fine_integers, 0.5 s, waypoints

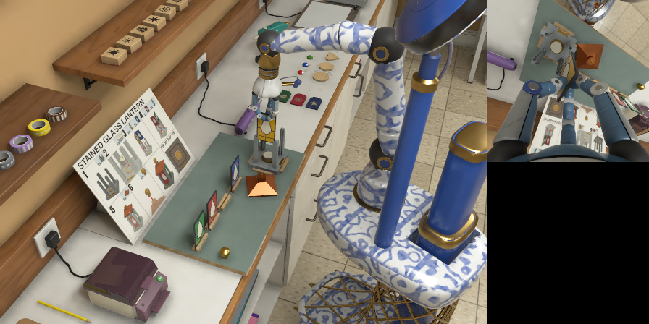R 420 142 240, -1 2 -100, -39 92 2, 0, tips 0 -9 145, 5 4 145, -4 4 145. Base. Camera -512 1144 1230, 54 -53 -65, -69 -72 0
42021,14205,24042,6195,-30728,-374,0,0,-890,14530,520,418,14487,-409,431,14526,0,0,0

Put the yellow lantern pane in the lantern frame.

42087,14158,13908,6195,-30734,-284,5092,0,2497,11832,-3261,-1911,10100,3273,-1878,9949,14,29,0
